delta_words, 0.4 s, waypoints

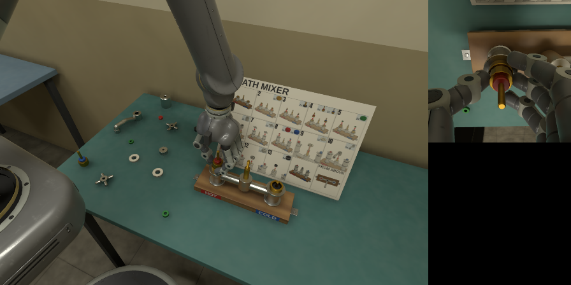R 17 540 476, 1 100 -1, 89 -1 -45, 27, tips 0 -24 176, 30 18 177, 0 26 179, -30 17 176. Camera 661, 1 70 71, 100 -1 0

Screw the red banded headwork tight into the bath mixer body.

R right 1 away 1 cw 50 close 15t500507497i500499499m500489497r500499500
